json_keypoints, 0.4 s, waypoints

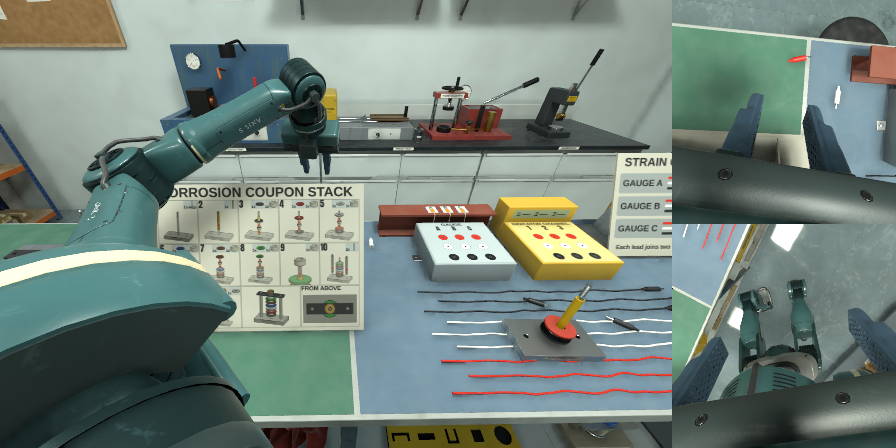R 335 -110 449, 0 0 -100, 0 -100 0, 110. L 492 507 257, 36 28 -89, 60 -80 -1, 37. Base. Head 44 34. Camera 93 61 502, 60 57 -56, 69 -72 0
{"right": {"points": [335.0, -110.5, 569.4, 335.0, -45.4, 449.4, 335.0, -175.4, 449.3]}, "left": {"points": [447.8, 473.2, 363.5, 508.8, 483.7, 256.7, 474.4, 529.7, 257.1]}, "base": [0.0, 0.0, 0.000], "head": [0.766, 0.595]}

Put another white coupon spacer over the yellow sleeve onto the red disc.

{"right": {"points": [335.0, -110.5, 569.4, 335.0, -45.5, 449.4, 335.0, -175.5, 449.4]}, "left": {"points": [400.0, 551.4, 360.5, 456.7, 573.8, 253.3, 413.9, 612.0, 254.0]}, "base": [-0.2, 0.2, 0.000]}
